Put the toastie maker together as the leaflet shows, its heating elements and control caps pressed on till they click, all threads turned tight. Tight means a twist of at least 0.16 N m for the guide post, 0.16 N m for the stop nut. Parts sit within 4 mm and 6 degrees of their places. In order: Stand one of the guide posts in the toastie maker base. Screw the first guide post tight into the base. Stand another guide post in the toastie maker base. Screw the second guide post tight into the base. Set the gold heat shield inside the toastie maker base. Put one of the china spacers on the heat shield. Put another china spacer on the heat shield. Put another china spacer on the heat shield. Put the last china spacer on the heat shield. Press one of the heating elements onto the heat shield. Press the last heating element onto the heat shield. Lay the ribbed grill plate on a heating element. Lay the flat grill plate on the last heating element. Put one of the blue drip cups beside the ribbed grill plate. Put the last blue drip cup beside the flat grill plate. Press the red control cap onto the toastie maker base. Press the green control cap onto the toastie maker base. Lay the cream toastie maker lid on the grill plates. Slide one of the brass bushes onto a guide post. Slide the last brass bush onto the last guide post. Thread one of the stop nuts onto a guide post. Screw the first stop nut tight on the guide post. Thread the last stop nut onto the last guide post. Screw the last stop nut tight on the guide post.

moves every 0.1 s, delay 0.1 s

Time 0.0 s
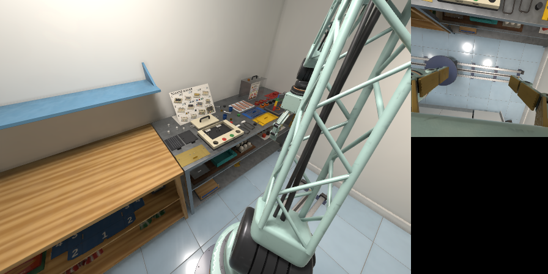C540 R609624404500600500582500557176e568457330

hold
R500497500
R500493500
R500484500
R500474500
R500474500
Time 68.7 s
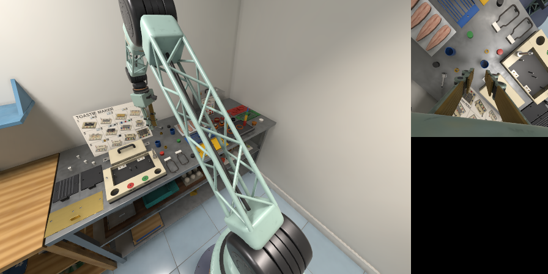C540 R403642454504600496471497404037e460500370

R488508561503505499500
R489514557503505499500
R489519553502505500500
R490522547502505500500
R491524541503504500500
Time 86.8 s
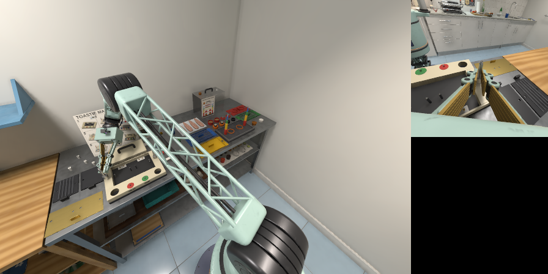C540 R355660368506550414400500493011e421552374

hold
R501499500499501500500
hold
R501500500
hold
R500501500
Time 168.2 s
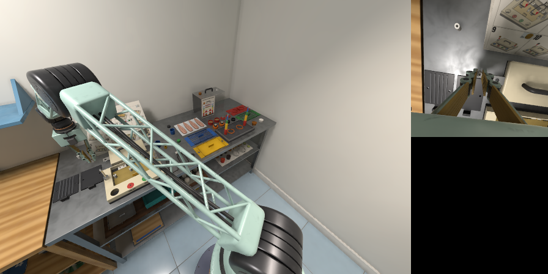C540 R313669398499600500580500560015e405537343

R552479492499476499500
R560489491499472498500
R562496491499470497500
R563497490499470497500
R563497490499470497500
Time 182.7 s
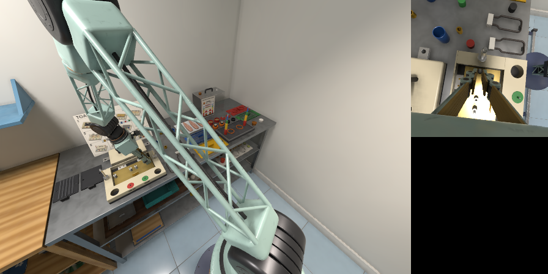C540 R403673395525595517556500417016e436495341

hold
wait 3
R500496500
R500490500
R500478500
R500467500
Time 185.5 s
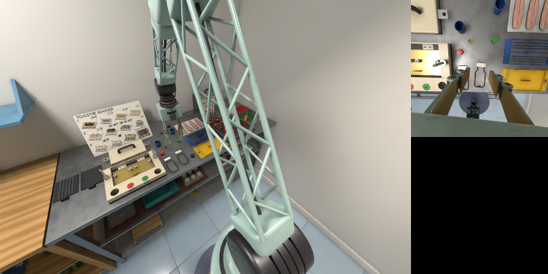C540 R449648421500600500587500549062e486474354

R501538501
R500537500
R500533500
R500527499
R500519499
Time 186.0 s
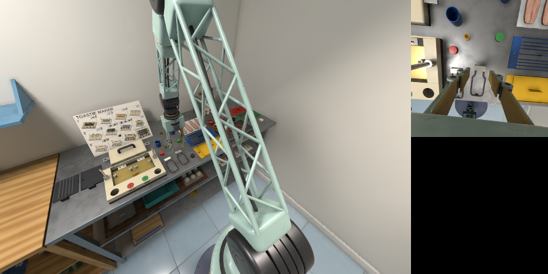C540 R450667421500600499586500551062e480484365

R500511500
hold
R500500500
hold
R500501500
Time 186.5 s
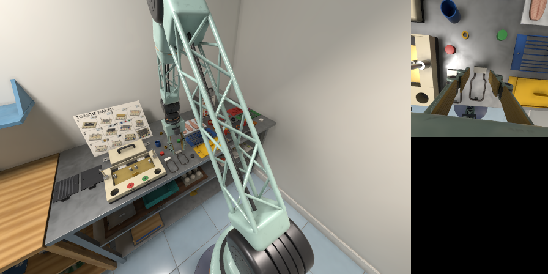C540 R450673421500600500586500551062e479487368

hold
hold
hold
R500502500500500500496
R500504501
R500509501500499500500
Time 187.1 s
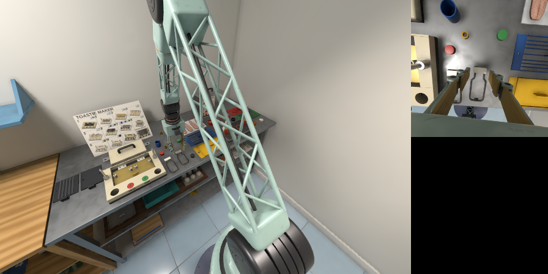C540 R450674421500600500586500551059e478487368

R500513501
R500512501
R500507501
R500502500500499500500
hold
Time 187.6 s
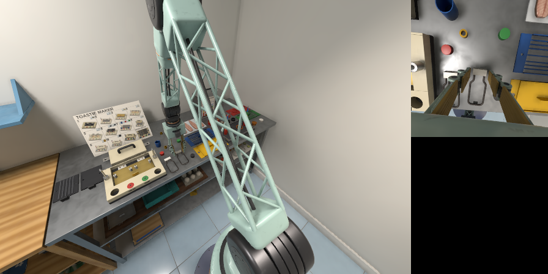C540 R450679421500600500585500552058e477491371

hold
R500500500500500500475
hold
hold
hold
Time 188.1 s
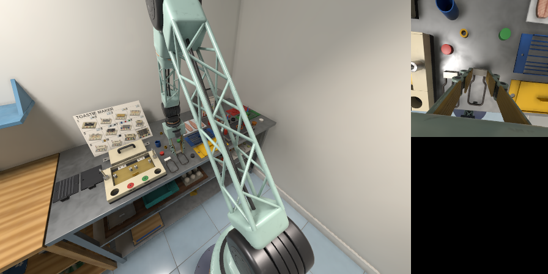C540 R450679421500600500585500553043e477491371

hold
hold
hold
hold
R500496500
R500491500
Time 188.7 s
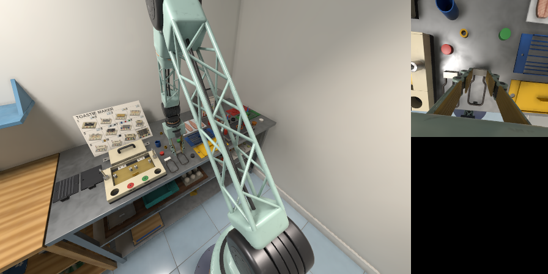C540 R450679421500600500585500553043e477491371

R500480500
R500470500
R500460500
R498456499
R489455496
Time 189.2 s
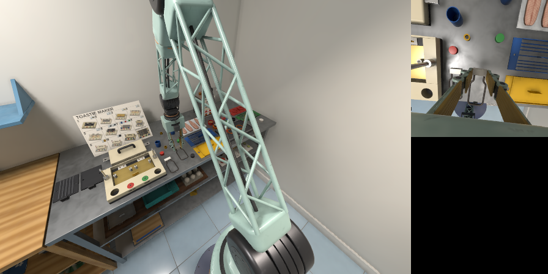C540 R449662421500600500585500553043e482480361

R477455493
R461459489
R449464485499499499500
R442476482
R440487481499498500500
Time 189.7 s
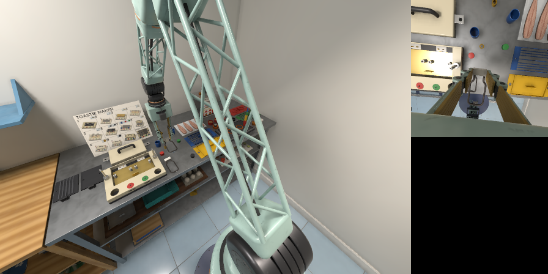C540 R432642416501600500585499553043e479473350

R440498481
R440504481499498502500
R440511482
R443518482
R453527485500499502500
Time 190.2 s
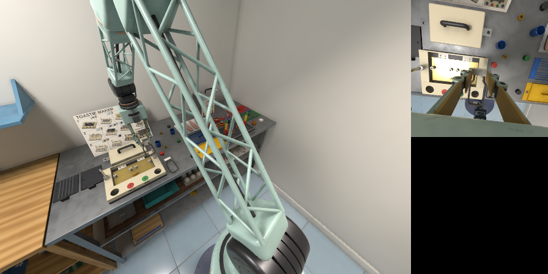C540 R401643407502600500583498555043e462478344

R466533490
R481535495
R493535497
R499530499
R500523500
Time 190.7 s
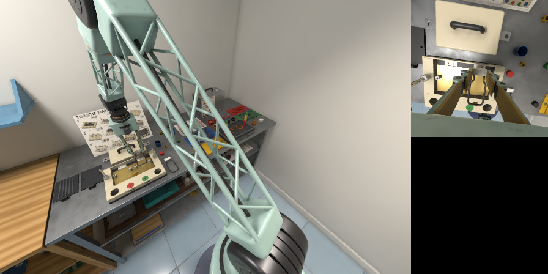C540 R389659403501600499583499556043e448489347

R500514500
R500507500
hold
R500500500
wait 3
R500501499
R500503499
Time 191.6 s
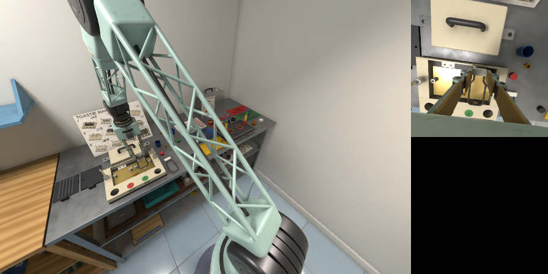C540 R389665403500600500583500556043e446492349

R500506500
R500508500
R500509500
R500509500
R500509500
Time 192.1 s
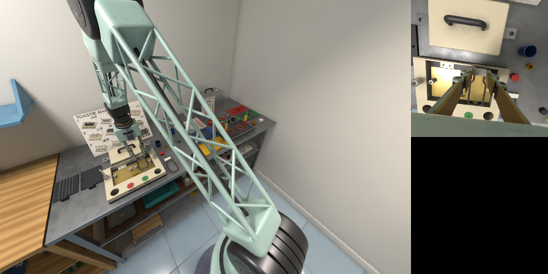C540 R389668403500600500583500556043e445494350

R500509500
R500509500
R500509500
R500510500
R500513500
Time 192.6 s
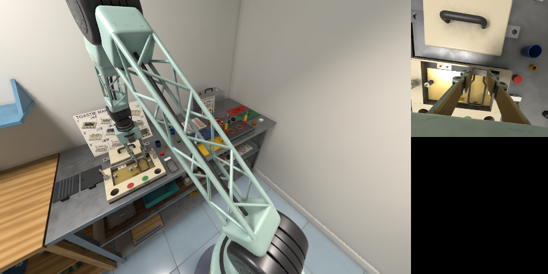C540 R389672403500600500583500556043e443497352

R500515500
R500517500
hold
hold
hold
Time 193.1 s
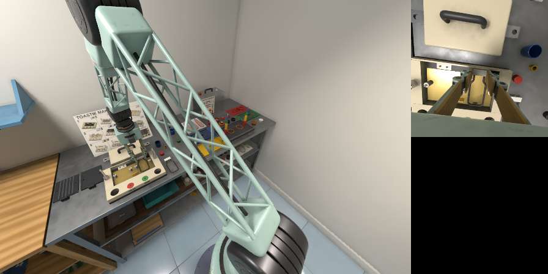C540 R388673403500600500583500556043e443497352

R500514500
R500512500
R500507500
R500503500
R500500500
R500499500
hold
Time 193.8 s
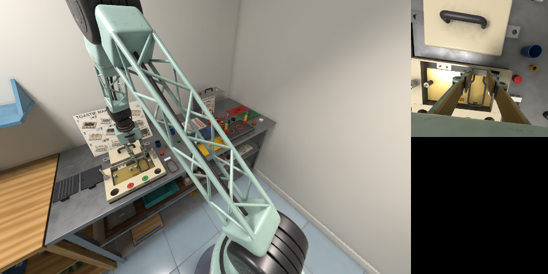C540 R389672403500600500583500556043e444496352

hold
R500499500499500499510
R500499500499500499509
hold
hold
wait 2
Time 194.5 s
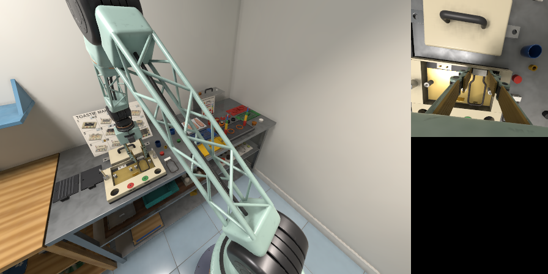C540 R389672403501600500583500556052e443497352

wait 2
R500497500
R500492500
R500480500
R500469500
R501460500
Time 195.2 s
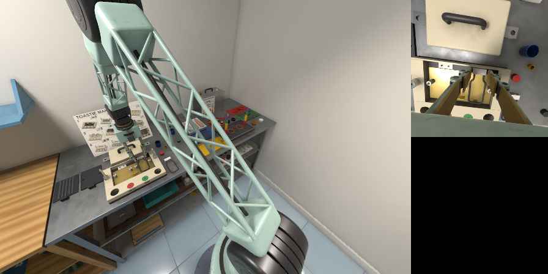C540 R389668403500600500583500556052e445494350

R503456500500500500510
R515456500
R529458501
R544468503
R555480504
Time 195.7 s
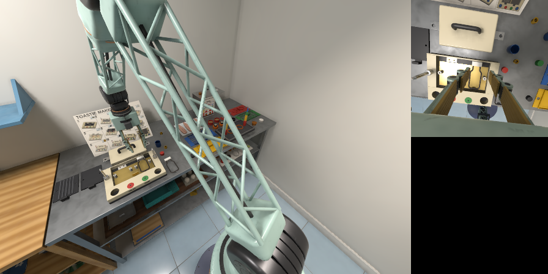C540 R395646403500600501583500556062e457481343

R561493504
R562501503
R556511502
R547518502
R531527502500499498500
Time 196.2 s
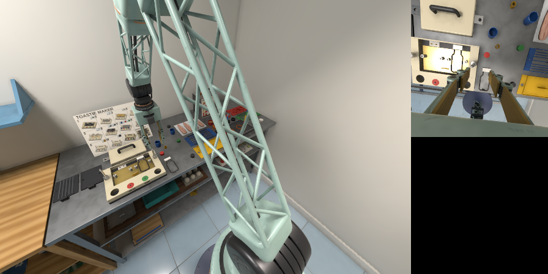C540 R424642404498600500583501556062e475471342

R516533501
R505537500
R501537500
R500535500
R499534500
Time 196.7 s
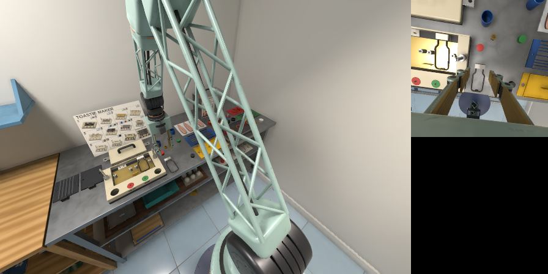C540 R433659405500600499582500557062e473477351

R500529500
R500521500
R500512500
R500506500
R500502500
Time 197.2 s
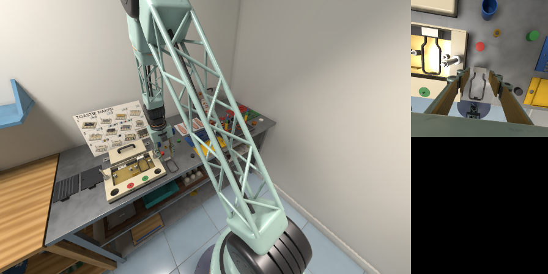C540 R433672405500600500582500557062e467485358

hold
hold
R500500500
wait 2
R500502500500500500488
R500505500
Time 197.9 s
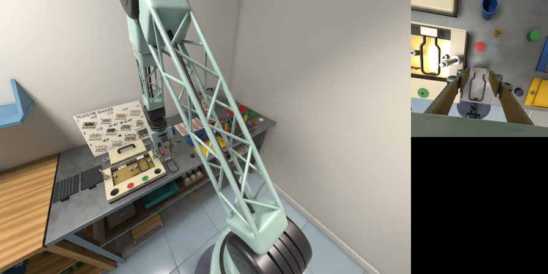C540 R433673405500600500582500557062e467485358

R500510500
R501513500
R501511500
R500507501
R500503500
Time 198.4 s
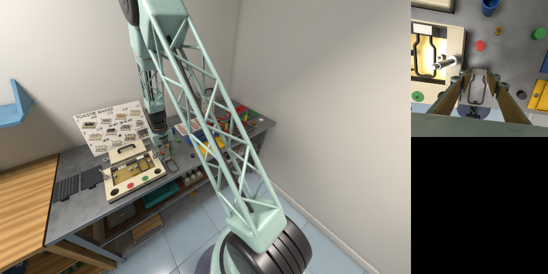C540 R433678405500600500582500557050e465488361

hold
R500500500
R500499500500500500483
R500500500
hold
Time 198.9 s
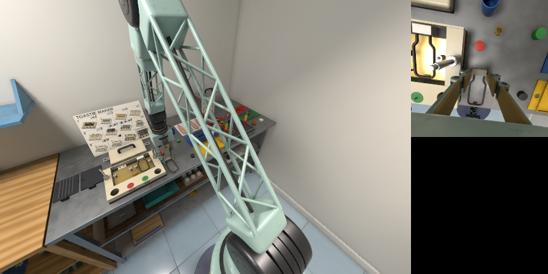C540 R433678405500600500582500557047e465489361

hold
hold
hold
hold
hold
R500497500
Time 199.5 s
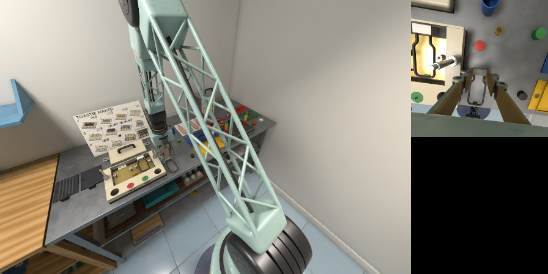C540 R433678405500600500582500557043e465489361

R500492500
R500480500
R500469500
R500460500
R499456500
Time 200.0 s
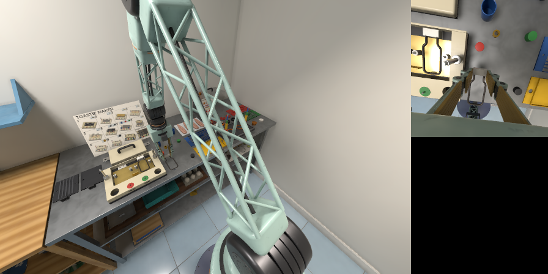C540 R433666405500600501582500557043e470481355

R497454499
R493455498
R479458495
R464464491
R451475487
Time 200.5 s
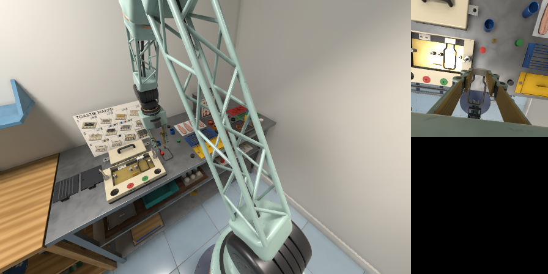C540 R427645403500600501582500557043e475472344

R444487484
R439496483
R439500483499501501500
R439503484
R439506484
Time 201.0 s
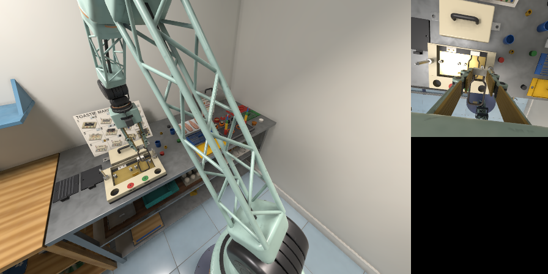C540 R398640395502600500583498556043e462474336

R439512483
R441520483
R448528486
R459534489
R475536494
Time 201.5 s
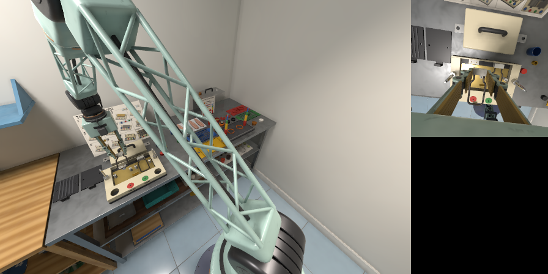C540 R369649387503600500583498556043e442486335

R488535497
R498530499
R500523500
R500514501
R500507500
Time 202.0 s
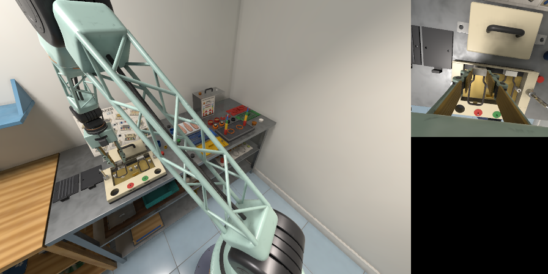C540 R364664386501600500583500556043e433496338

hold
hold
R500500500
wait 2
R500501500
R500503500
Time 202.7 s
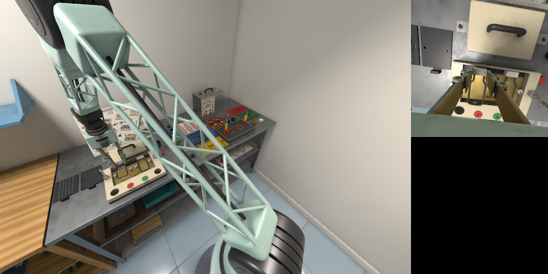C540 R364665386500600500583500556043e432497339

R500506500
R500508500
R500509500
R500509500
R501509500
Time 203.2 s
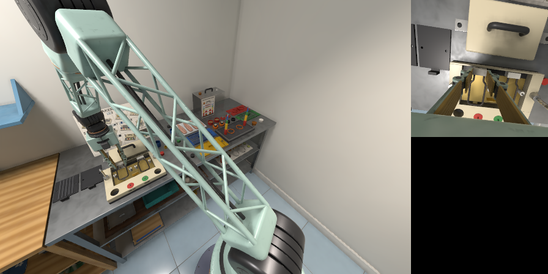C540 R364668386501600500583500556043e431499339

R500509500
R500509500
R500509500
R500510500
R500515500
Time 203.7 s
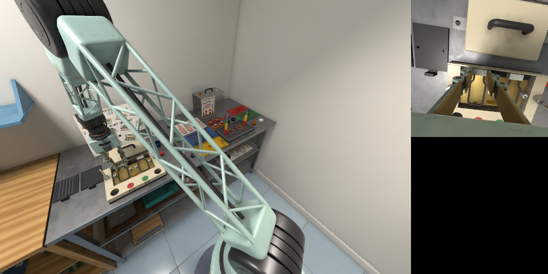C540 R364672386500600500583500556043e429501341

R500517500
R500518500
hold
hold
R500514500
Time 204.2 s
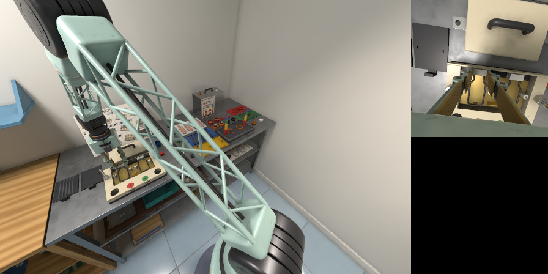C540 R364673386500600501583500556043e429501341

R500512500
R500507500
R500502500
R500500500
R500498500
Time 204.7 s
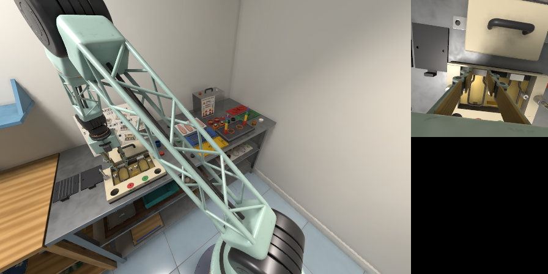C540 R365672386500600500583500556043e430501340

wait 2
R500499500499500499510
R500499500499500499509
R500500500
hold
R500501500500500500500
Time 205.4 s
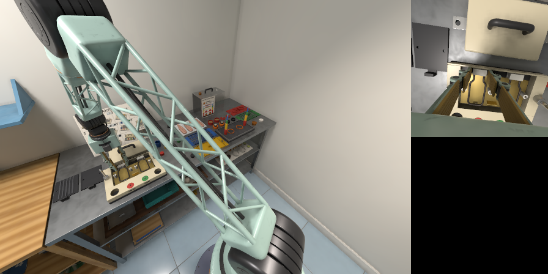C540 R364672386500600500583500556052e430501340

hold
hold
hold
R500496500
R500490500
R500480499500499500500
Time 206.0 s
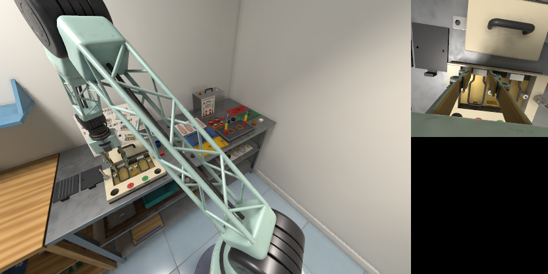C540 R364672386500600500583500556052e430501340

R497474497500497500478
R488478490500491500500
R477487481500483499500
R465495470500473499500
R456499463500466500500
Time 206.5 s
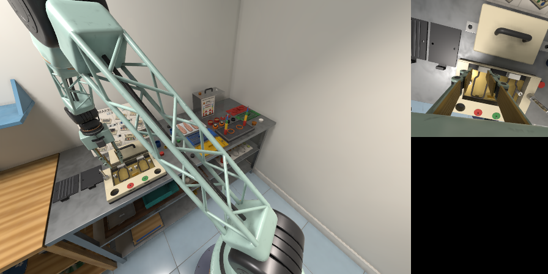C540 R360662382500600500575500567040e431496335

R453500459500463500500
R452501458500462500500
R452501459499462501500
R452501459499462501500
R452502459499462501500
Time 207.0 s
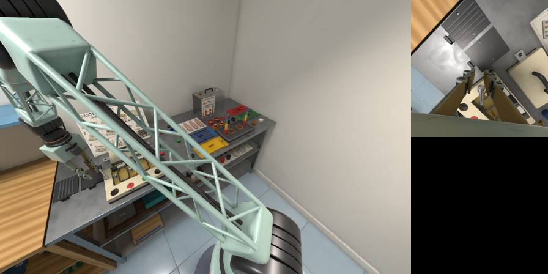C540 R333661360502600501510499599030e415505320

R452505459499463502500
R456512463499465502500
R461518467499469502500
R472523477499479502500
R485521488500488502500
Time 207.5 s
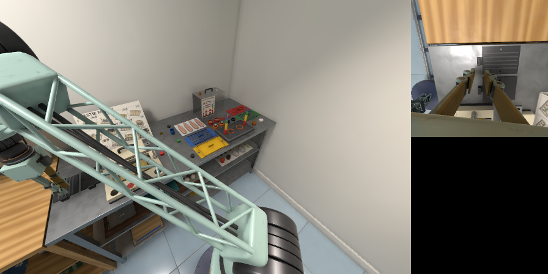C540 R312666341502600501453500588030e403515310

R495515496
R499508499499499502500
R500504501
hold
hold
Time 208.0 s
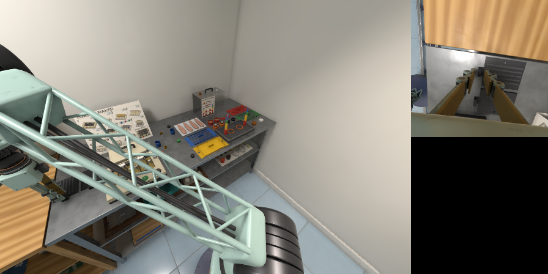C540 R308673338501600500444500583030e399520309

hold
hold
R500502500500500500496
R500505500
R499510500500501500500
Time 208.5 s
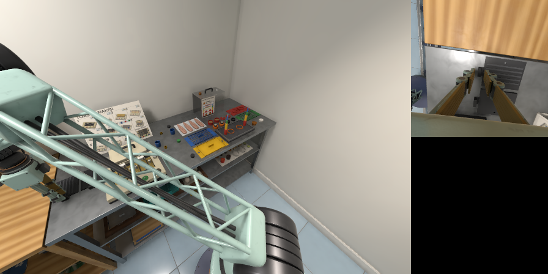C540 R308673338500600500444500583028e399520309

R499513500
R499512499
R500507499
hold
hold
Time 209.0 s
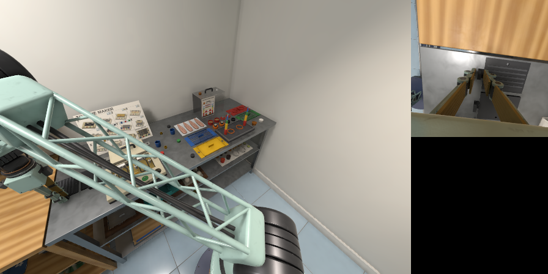C540 R307678338501600500445500583026e398523310

hold
R500501500500500500474
hold
hold
hold
hold
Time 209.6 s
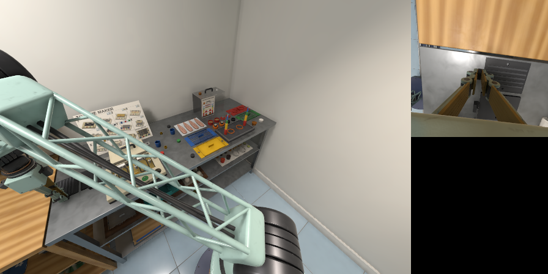C540 R307678338500600500445500583012e398523310

hold
hold
hold
R500496500
R500490500
R500477501
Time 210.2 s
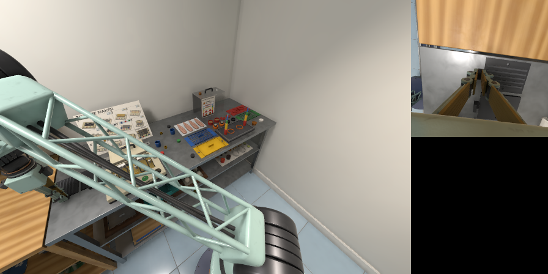C540 R308678338501600500445500583011e398523310

R500465501
R505455501
R512452503
R525451506
R538451510
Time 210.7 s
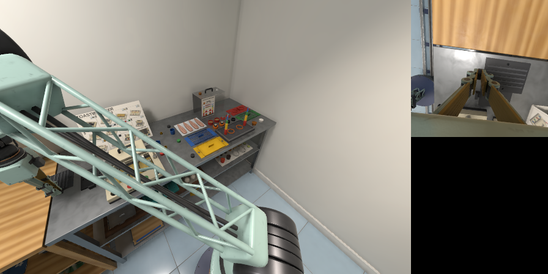C540 R310660338500600500445500583011e405512308

R547455512
R550460513
R551474513
R552486513
R551495513
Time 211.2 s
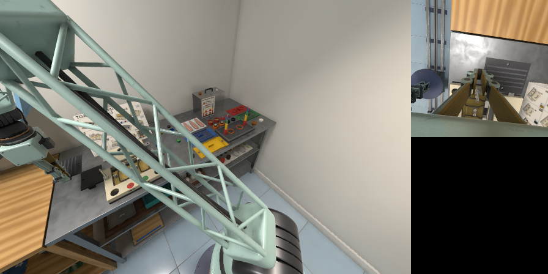C540 R333639344498600500445499583011e425489309

R552498513
R551499513
R551500513
R551500513
R551501513501499498500
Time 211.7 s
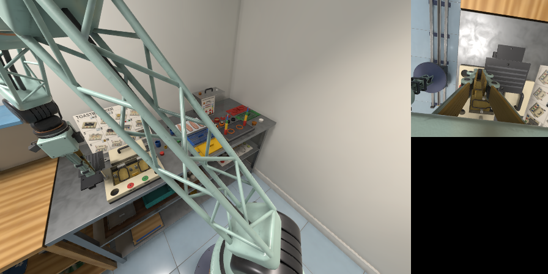C540 R363638351499600500445500583011e444475313

R548506512
R543513511
R529522508
R516530504
R505535502
